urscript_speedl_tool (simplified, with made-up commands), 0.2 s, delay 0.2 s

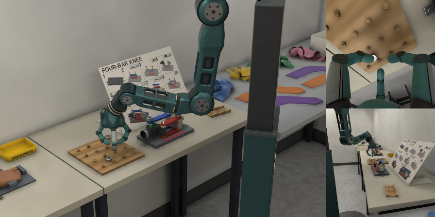R -195 987 1768, 1 100 1, 92 0 -39, 36, tips 0 -26 137, 23 13 136, -23 13 137. Base. Camera 1052, 0 42 91, 100 1 0

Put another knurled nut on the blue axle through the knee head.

speedl(in_tool([-0.009, -0.008, 0.008, 0.00, 0.00, 0.00]), a=5)
rq_move(193)
set_thumb([0.000, 0.000, 0.000])
set_index([0.000, 0.000, 0.000])
set_middle([0.000, 0.000, 0.000])
set_base([0.000, 0.000, 0.00])
